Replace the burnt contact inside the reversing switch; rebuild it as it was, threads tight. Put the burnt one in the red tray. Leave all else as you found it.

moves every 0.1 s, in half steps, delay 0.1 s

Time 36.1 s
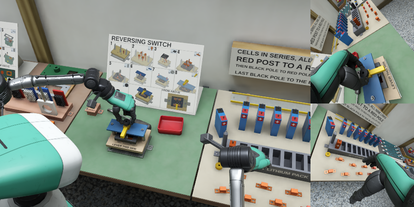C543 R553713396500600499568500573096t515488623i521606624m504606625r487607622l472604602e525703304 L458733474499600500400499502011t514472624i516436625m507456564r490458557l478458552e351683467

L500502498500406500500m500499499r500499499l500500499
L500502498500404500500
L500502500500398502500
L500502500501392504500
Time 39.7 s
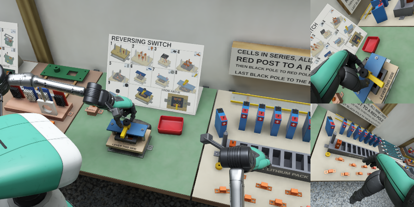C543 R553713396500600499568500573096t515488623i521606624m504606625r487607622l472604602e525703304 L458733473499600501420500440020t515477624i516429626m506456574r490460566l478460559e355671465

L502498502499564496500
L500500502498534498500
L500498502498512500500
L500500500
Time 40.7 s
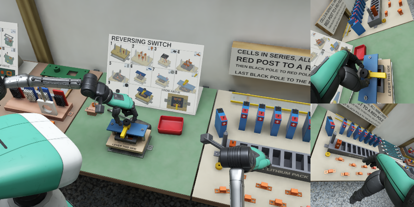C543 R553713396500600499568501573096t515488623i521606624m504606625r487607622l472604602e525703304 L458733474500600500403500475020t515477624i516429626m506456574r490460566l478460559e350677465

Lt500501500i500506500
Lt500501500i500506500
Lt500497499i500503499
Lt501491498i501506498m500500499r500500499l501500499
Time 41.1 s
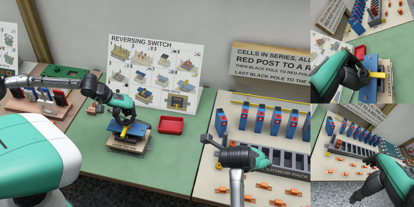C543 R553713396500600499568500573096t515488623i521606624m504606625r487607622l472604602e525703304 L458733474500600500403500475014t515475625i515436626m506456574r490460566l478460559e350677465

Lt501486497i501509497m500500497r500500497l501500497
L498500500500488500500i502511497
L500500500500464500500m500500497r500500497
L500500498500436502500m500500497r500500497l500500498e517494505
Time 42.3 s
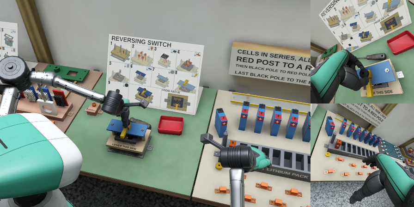C543 R553713396500600499568500573096t515488623i521606624m504606625r487607622l472604602e525703304 L458733474501600500509500400011t515473624i515437625m506456565r490459558l478459552e378667466

L500500500500386502500e588500480
L500500500500396502500e576486472
L498498500500414502500e555486475
L498498500500440500500e537492482
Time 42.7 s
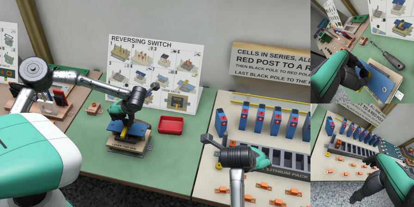C543 R553713396500600499568500573096t515488623i521606624m504606625r487607622l472604602e525703304 L458733473501600501571500430011t514473624i515436625m506456563r490458556l478458551e395665462

L500500500498470500500
L500498500498490500500
hold
L500500500
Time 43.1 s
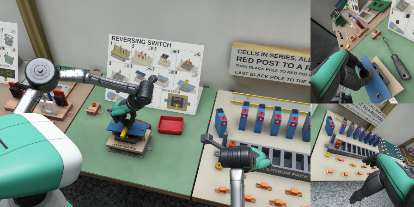C543 R553713396500600499568500573096t515488623i521606624m504606625r487607622l472604602e525703304 L458733473500600501591500460011t514472624i515436625m506456563r490458556l478458551e400664459

L500500500
L500498500
L500494500
L500490500
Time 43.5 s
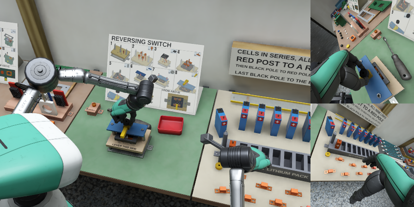C543 R553713396500600499568501573096t515488623i521606624m504606625r487607622l472604602e525703304 L458733473500600500591500460011t514472624i516436625m506456563r490458556l478458551e400664459

L500490500
L500490498
L500492498
L500494500
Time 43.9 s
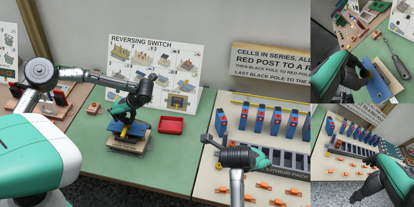C543 R553713396500600499568501573096t515488623i521606624m504606625r487607622l472604602e525703304 L458731473500600500591500460011t515472624i516436625m506456563r490458556l478458551e400663459

Lt502487497i501511497m500499500r500499500
hold
hold
L496484501
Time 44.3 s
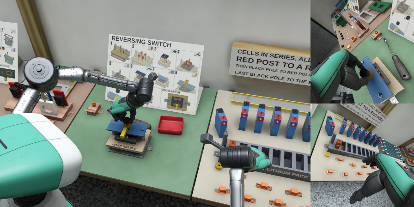C543 R553713396500600499568501573096t515488623i521606624m504606625r487607622l472604602e525703304 L458730473500600500591500460011t516472624i515436626m506455562r490458556l478458551e400663459

L493468507500504500500e491474490
L486472514500518500500e480464489
L477488518500536500500e466470496
L469506525500554500500
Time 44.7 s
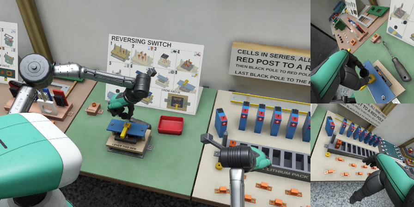C543 R553713396500600499568500573096t515488623i521606624m504606625r487607622l472604602e525703304 L456726475500600500588500452011t516472624i515436626m506455562r490457556l478458551e398659458

L467512531500564500500
L462518534500570500500
L460518536500570500500
L462518534500570500500e401534524
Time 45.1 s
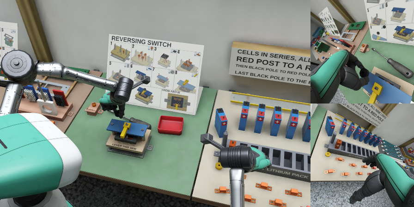C543 R553713396500600499568501573096t515488623i521606624m504606625r487607622l472604602e525703304 L449729482500600500557500418011t516472624i515436626m506455562r490457556l478458551e384657461

L467520531500570500500e394560527
L469520527500570500500e395572521
L471518526500570500500e397566508
L476518522500568498500e403560496
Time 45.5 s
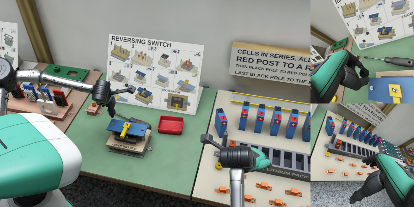C543 R553713396500600499568501573096t515488623i521606624m504606625r487607622l472604602e525703304 L442733488500600500511500401011t516472624i515436626m506455562r490457556l478458551e363668465

L476522520500566498500e411564489
L474528522500558498500t500489497
L471538526500548498500
L471558528500528500500
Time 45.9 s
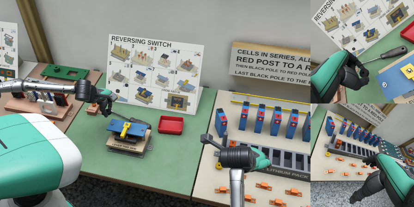C543 R553713396500600499568501573096t515488623i521606624m504606625r487607622l472604602e525703304 L437738493500600500467500405011t516472624i515436626m506455562r490457556l478458551e344680464

L473574526500510500500
L481582517
L488578510e500528500
L495560503e500526502
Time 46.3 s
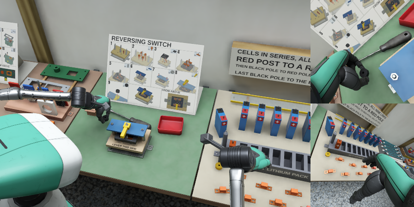C543 R553713396500600499568500573096t515488623i521606624m504606625r487607622l472604602e525703304 L432751498500600500459500409012t515472624i515436626m506455562r490457556l478458551e338687462

L498542502e502518502
L500526500e502508502
L500516498e504500503
L500508498
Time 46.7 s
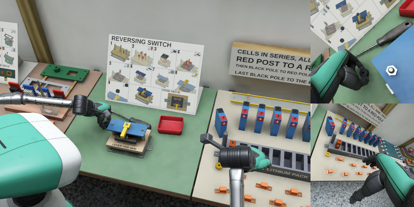C543 R553713396500600499568500573096t515488623i521606624m504606625r487607622l472604602e525703304 L432761499500600500460500408012t515472624i515436626m506455562r490457556l478458551e339691462

hold
L500500500
hold
Lt500491498i502509498
Lt500497499i501503499
Lt500501500i500499500
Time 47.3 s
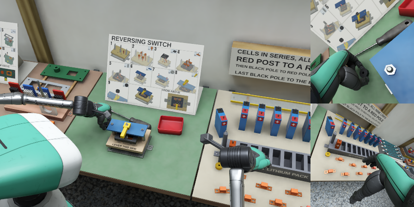C543 R553713396500600499568500573096t515488623i521606624m504606625r487607622l472604602e525703304 L432762499500600500460500408012t515472624i515436626m506455562r490457556l478458551e339691463

Lt500501500i499499500
Lt500501500i499498500
Lt500502500i500497500
Lt500505500i500493500m500500502r500501501l500501501
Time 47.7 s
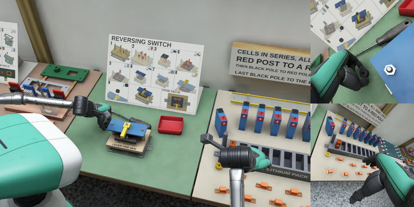C543 R553713396500600499568500573096t515488623i521606624m504606625r487607622l472604602e525703304 L432762499500600500460500408015t515474624i515434626m506455563r490457556l478458551e339691463

Li500492500m500499504r500503503l500500503
Lt500502500i500493500m500500506r500502506l500501504
Lm500500506l501503504
Lm500501505r500500503l501502505
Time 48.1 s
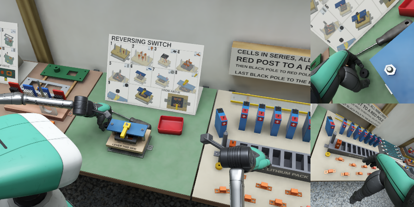C543 R553713396500600499568500573096t515488623i521606624m504606625r487607622l472604602e525703304 L432762499500600500460500408023t515478624i515427625m506455567r490460559l478459554e339691463

L500498500m500501504r500500502
L500494500m500501504r500500502
L500480500i500501500r500500502l500500502
L500460498i500502500r500500502
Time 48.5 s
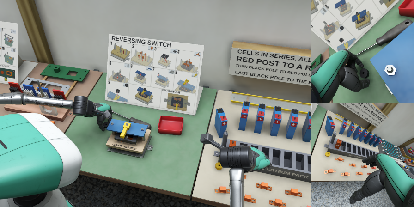C543 R553713396500600499568501573096t515488623i521606624m504606625r487607622l472604602e525703304 L432761499500600500460500408022t515478624i515425625m506456573r490460563l479461558e339691463

L507434493i500503500r500500502
L514420486500504500500
L524424478500514500500
L529440470498530500500
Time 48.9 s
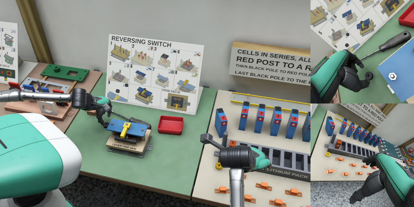C543 R553713396500600499568500573096t515488623i521606624m504606625r487607622l472604602e525703304 L433750497500600500459500409021t515478624i515428625m506456574r490460566l478461560e338689462

L527460474500548500500
L522474477500562498500
L527476472500570498500
L536470463500572498500e505490505
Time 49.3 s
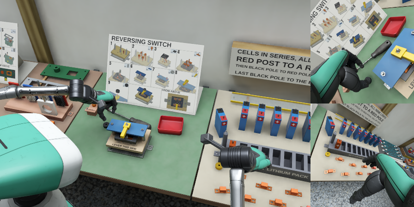C543 R553713396500600499568501573096t515488623i521606624m504606625r487607622l472604602e525703304 L438740492500600500433500426021t515478624i515428625m506456574r490460566l478461560e337688461

L545466459500572498500e518482511
Re500504502 L546464457500570498500e528478513
L546464457500570498500
L543466458500570500500
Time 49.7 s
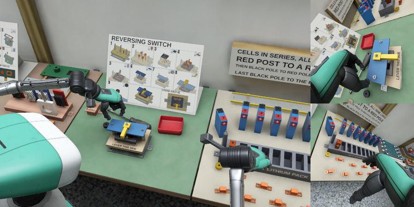C543 R553713396500600499568500573096t515488623i521606624m504606625r487607622l472604602e525703304 L447734483500600500405500468021t515478624i515428625m506456574r490460566l478461560e340685462

L536472465500570500500
L529480470500566500500
L525498474500546498500
L522516477500524500500
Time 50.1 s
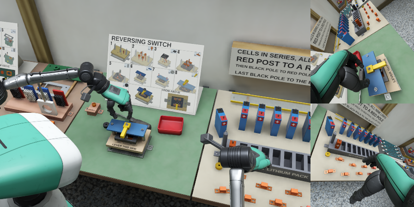C543 R553713396500600499568501573096t515488623i521606624m504606625r487607622l472604602e525703304 L454729476500600500401500511021t515478624i515428625m506456574r490460566l478461560e349683466

L514526486500508500500
L505524495
L500516498
L498504500500500500500
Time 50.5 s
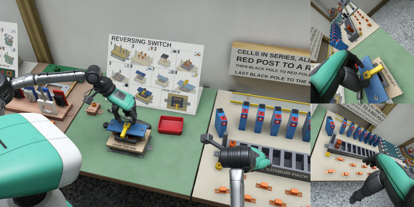C543 R553713396500600499568501573096t515488623i521606624m504606625r487607622l472604602e525703304 L458732472500600500404500528021t515478624i515428625m506456574r490460566l478461560e353684467

hold
hold
L500508500
L500516500e500496500
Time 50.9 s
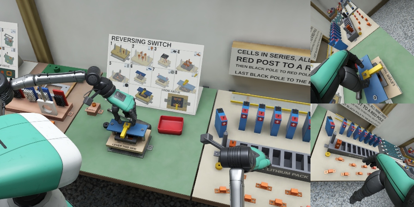C543 R553713396500600499568501573096t515488623i521606624m504606625r487607622l472604602e525703304 L458733472500600500404500528021t515478624i515428625m506456574r490460566l478461560e353684467

L500520500
L500516500
L500512500
hold
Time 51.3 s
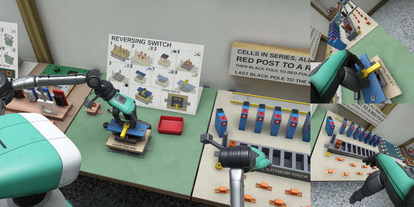C543 R553713396500600499568500573096t515488623i521606624m504606625r487607622l472604602e525703304 L458736473500600500404500528021t515478624i515428625m506456574r490460566l478461560e353684467

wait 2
Lt500495500i500505500
L500498498
Lt500495500i500505500
Lt500496500i500505500
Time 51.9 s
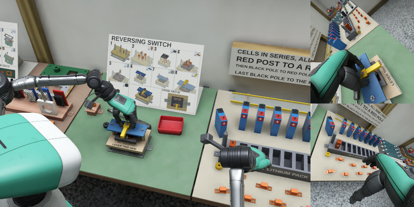C543 R553713396500600499568501573096t515488623i521606624m504606625r487607622l472604602e525703304 L458737473500600500404500528016t515475624i515432626m506456574r490460566l478461560e353684468

Lt500496500i500505500
Lt500501500i500505500
Lt500499500i500502500
L500500500t500492498i501507498m500500499r500500499l501500499
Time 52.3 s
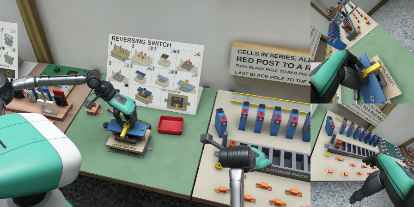C543 R553713396500600499568501573096t515488623i521606624m504606625r487607622l472604602e525703304 L458737472500600500404500528011t515472625i515436626m506456574r490460566l478461560e353684468

Lt501484496i502512496m500500497r500500497l501500497
Lt502481494i503516494
Lm500500497r500500497l501500497
Lt502482494i502517494m500500497r500500497l501500497
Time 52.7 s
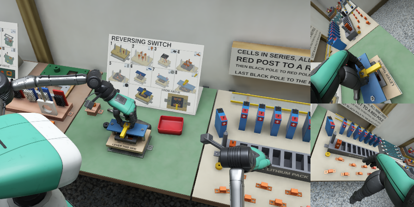C543 R553713396500600499568501573096t515488623i521606624m504606625r487607622l472604602e525703304 L458737472500600500404500528009t515471624i516438625m507456572r490460563l479461557e353684468

L500496500t502482495m500500497
L500486500m500500497r500500497l500500498
L500474500
L500468500m500500497r500499497l500500498
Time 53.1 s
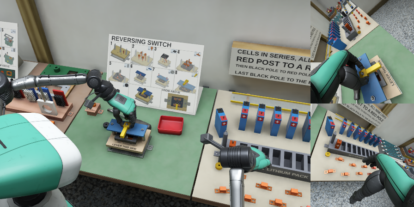C543 R553713396500600499568501573096t515488623i521606624m504606625r487607622l472604602e525703304 L458736472500600500404500528009t515471624i515438625m507456568r490460560l479461555e353684467

L496466499
L483466503500498500500m500500497l500499498
L464470508498492500500
L439492516498480500500m500499498r500499499l500499499
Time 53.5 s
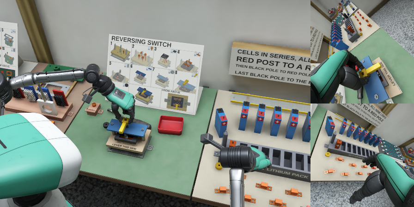C543 R553713396500600499568501573096t515488623i521606624m504606625r487607622l472604602e525703304 L458730472500600500404500528009t515471624i515438625m507456566r490460558l479461553e352683467

L416518521500468500500
L401534522500464500500
L397538524500462500500m500500499r499499499l500499499
L401544524500454502500
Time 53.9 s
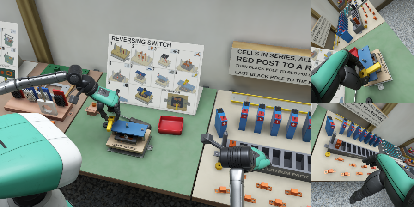C543 R553713396500600499568501573096t515488623i521606624m504606625r487607622l472604602e525703304 L444730476500600500401500511010t515471624i515438625m507455563r490459557l478460552e336688460

L407548523500450502500
L420560521500464500500e439540437
L432574517e459534451
L456584511e477522470
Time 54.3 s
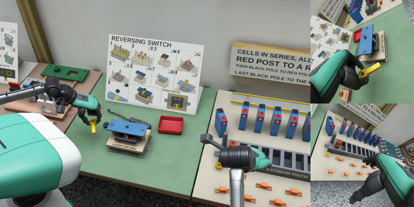C543 R553713396500600499568501573096t515488623i521606624m504606625r487607622l472604602e525703304 L423740482500600500402500479010t515471624i515438625m507455562r490458556l478459551e319696447

L474582508
L487568504500500502500
L494546501
L498528500
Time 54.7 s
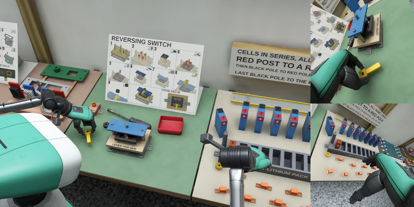C543 R553713396500600499568500573096t515488623i521606624m504606625r487607622l472604602e525704304 L415758484500600500403500476010t515471624i515438625m507455562r490458556l478459551e316699443

L500518500
hold
hold
hold
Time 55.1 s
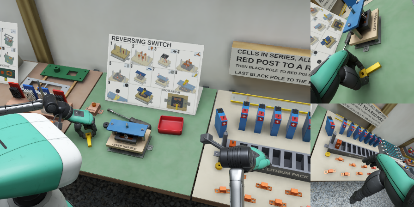C543 R553713396500600499568500573096t515488623i521606624m504606625r487607622l472604602e525703304 L414762484500600500403500476010t515471624i515438625m507455562r490458556l478459551e316699444

Lt501486496i502513496r500499500
Lt501495499i501504499
Lt500501500i500499500r500501500
Lt500501500i500499500r500501500
Lt500502500i500498500
Lt500502500i500498500
Lt500505500i500495500m500501502r500500501l500501501
Lt500506500i500494500m500501506r500501504l500501503
Li499494500m500502507r500499505
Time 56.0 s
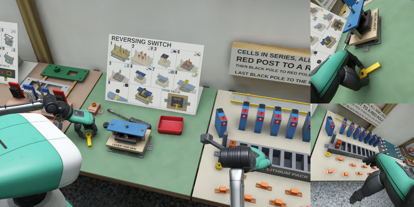C543 R553713396500600499568501573096t515488623i521606624m504606625r487607622l472604602e525704304 L415762484500600500403500476014t515474624i515434625m507455563r490459556l478459551e316699444

Lt500504500i499495500m499501507r500501506l501501506
Lm499500506l501500504
Li500498500m500500502r500501504
L500498500t501497500i501502500m500499502r500500503l501501503
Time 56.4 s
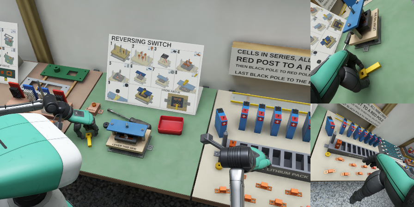C543 R553713396500600499568500573096t515488623i521606624m504606625r487607622l472604602e525704304 L415762484500600500403500476021t515478624i515428625m506457571r490459562l478460556e316699444

L500486500t501490499i502510499m500499500r500500501l500501501
L500474500t501483497i502516497m500500497r500500497l500500498
L500460500t501484496i502516496r500500497l501500497
L500454500t499507501i498494501m500500502r500500502l500500502
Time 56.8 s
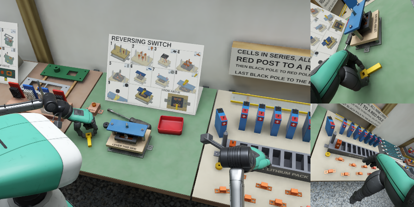C543 R553713396500600499568501573096t515488623i521606624m504606625r487607622l472604602e525704304 L414760484500600500403500476008t516470623i516436624m506456572r490460564l478461558e316699443

L500458500i498488503m500500502r500500502l500501503
L500470498m500500502r500500502l500500502
L500484500m500500502r500500501l500500501
L500494500
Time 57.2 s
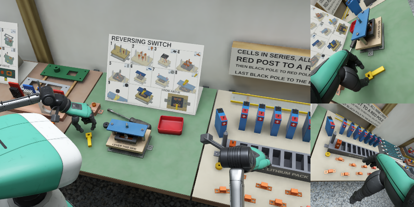C543 R553713396500600499568500573096t515488623i521606624m504606625r487607622l472604602e525704304 L414752484500600500403500476015t515474624i515432625m506457572r490460565l478461559e315699442

hold
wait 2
Lt500504501i499495501
Lt500514502i499484502
Lt501523502i500472500
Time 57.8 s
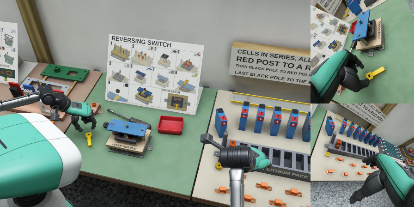C543 R553713396500600499568501573096t515488623i521606624m504606625r487607622l472604602e525704304 L414751484500600500403500476020t515478624i515428626m506457574r490460566l478461560e315699442

Lt500529498i500472497
Lt500521497i501482496
Lt500512497
hold
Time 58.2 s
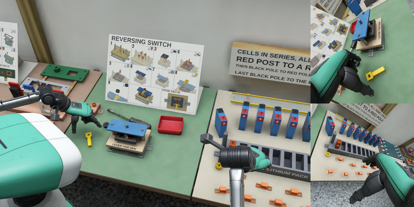C543 R553713396500600499568501573096t515488623i521606624m504606625r487607622l472604602e525704304 L414751484500600500403500476062t515504625i514399625m506457574r490460566l478461560e315699442

hold
hold
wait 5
L502480500t500495501i500501500
L507458497t500489501i500507501
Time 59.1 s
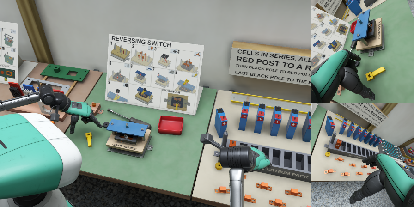C543 R553713396500600499568501573096t515488623i521606624m504606625r487607622l472604602e525704304 L414751484500600500403500476070t515512623i515397625m506457574r490460566l478461560e315699442

L528440492t500486501i500511501
L547436487500504500500t500488497i500508499
L546454489500526500500t500489491
L534478491500552500500t501487483i500506490
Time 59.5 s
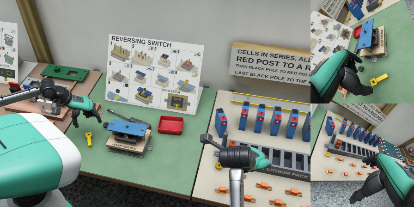C543 R553713396500600499568500573096t515488623i521606624m504606625r487607622l472604602e525703304 L420741482500600500403500477049t515497624i515410626m506457574r490460566l478461560e318697446

L523492496500566500500i501511483
L521496495500570498500t501490491i501510484
L534496491500572498500t501490497i501509491
L549494488500572500500t501490499i501510498e574466553
